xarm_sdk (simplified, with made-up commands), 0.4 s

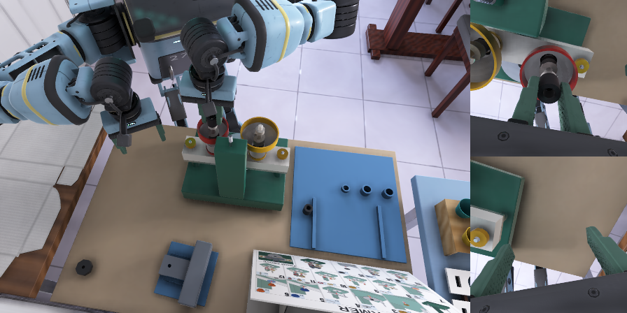R 387 -243 241, 0 1 -100, 0 -100 -1, 88. L 428 -70 302, 0 -1 -100, -50 -86 1, 24. Base. Camera 859 -180 871, -47 18 -86, 38 93 -1
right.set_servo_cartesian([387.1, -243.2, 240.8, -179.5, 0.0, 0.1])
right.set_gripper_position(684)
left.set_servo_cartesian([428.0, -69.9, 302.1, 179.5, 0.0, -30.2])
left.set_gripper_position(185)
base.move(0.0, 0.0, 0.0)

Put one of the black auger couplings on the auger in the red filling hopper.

right.set_servo_cartesian([387.3, -243.3, 240.7, -179.5, 0.0, 0.1])
left.set_servo_cartesian([428.1, -69.9, 302.0, 179.5, 0.0, -30.2])
left.set_gripper_position(330)
base.move(0.0, 0.1, 0.0)
